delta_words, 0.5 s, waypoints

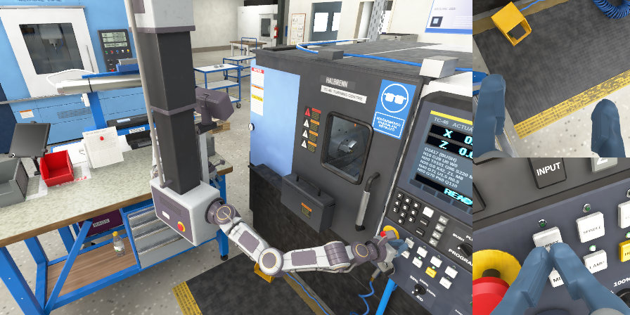R 534 683 641, 96 8 26, 27 0 -96, 0. L -113 853 1279, 51 86 -8, -9 -4 -99, 72. Base. Camera 892, -1 47 88, 100 2 0

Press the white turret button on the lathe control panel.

R right 12 down 4 away 4 open 1 L right 0 B500500499
